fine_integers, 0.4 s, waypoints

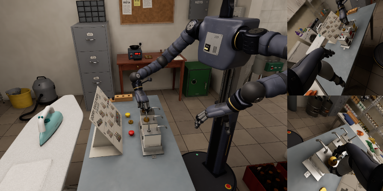R 499 -134 150, 0 0 -100, -2 100 0, 40, tips 15 19 124, 24 74 125, 6 73 125, -10 40 62, -22 40 57. L 420 381 327, 0 0 -100, -57 82 0, 96, tips 15 12 123, 21 -106 124, 4 -106 125, -13 -107 122, -28 -104 102. Base. Camera 934 838 807, -36 -81 -46, -91 41 -2
49884,-13418,14979,340,-31413,16,3951,1471,1911,12437,2403,7380,12540,628,7343,12509,-980,4044,6208,-2153,3985,5713,42011,38096,32672,9418,-29955,9,9600,1507,1202,12308,2107,-10567,12423,400,-10621,12530,-1251,-10690,12154,-2811,-10438,10221,0,0,0

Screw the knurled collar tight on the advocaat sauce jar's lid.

49710,-13417,14886,440,-31399,32,3928,1472,2013,12437,2400,7388,12538,622,7286,12506,-978,4041,6543,-2106,3913,5834,41933,38100,32709,9536,-29916,7,9600,1507,1202,12308,2107,-10567,12423,400,-10621,12530,-1251,-10690,12154,-2812,-10438,10221,-65,-2,-2
